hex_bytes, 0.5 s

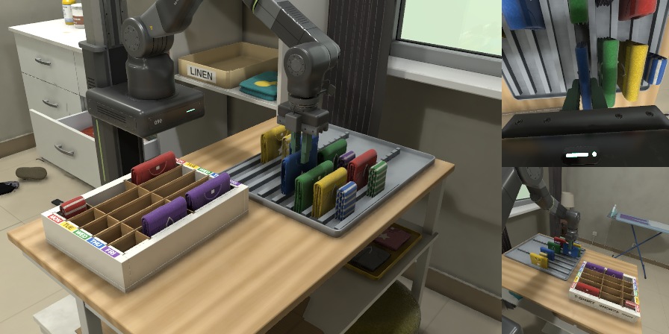R 119 521 1081, 0 100 0, 75 0 -66, 16. Base. Camera 638, 0 45 89, 100 -1 0

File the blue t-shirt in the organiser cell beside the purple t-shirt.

5AA6A93FA7FE7FF7E2E80800800800
